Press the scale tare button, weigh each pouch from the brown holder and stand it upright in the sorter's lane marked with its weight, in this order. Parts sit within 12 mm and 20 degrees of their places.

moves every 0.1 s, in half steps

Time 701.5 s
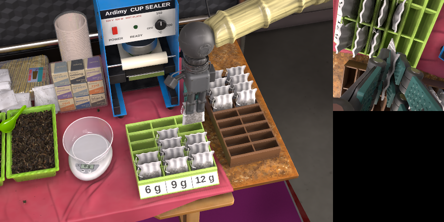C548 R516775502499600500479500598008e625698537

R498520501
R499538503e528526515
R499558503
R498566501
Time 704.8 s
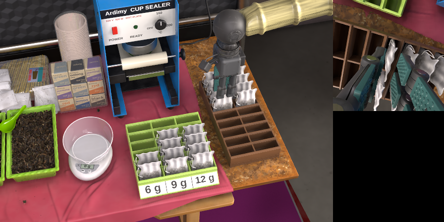C548 R539788529499600500476500597020e654714544

R500516504
hold
hold
hold
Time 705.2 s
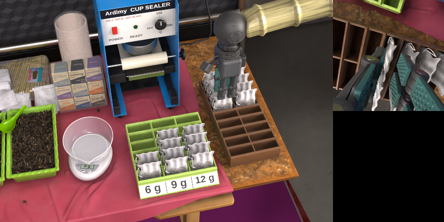C548 R539790530500600500476500597020e654715545

hold
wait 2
R495502498
hold
hold
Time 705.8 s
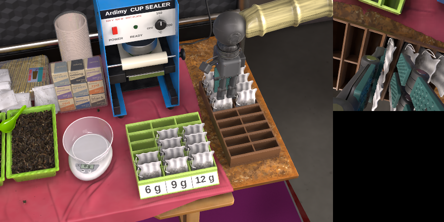C548 R539790530500600500476500597020e654715544

hold
R498516501
R499530503
R501540502
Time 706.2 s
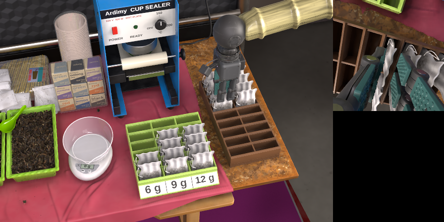C548 R539794530500600500476500597020e653716545

R498540501500498500500
R497532499
R497522499
R497514499
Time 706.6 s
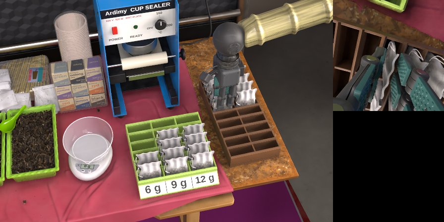C548 R539799530500600500475500597020e653717545

R497508499
hold
R498502501500500500487
hold
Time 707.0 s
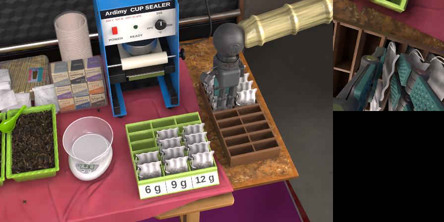C548 R539800530499600500475500597017e653717545

hold
hold
R497500499
R497480499500500500497
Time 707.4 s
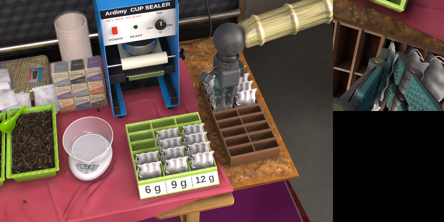C548 R539799530500600500475500597006e653717545

R497454499e535506498
R497430499
R497418499
R496418497
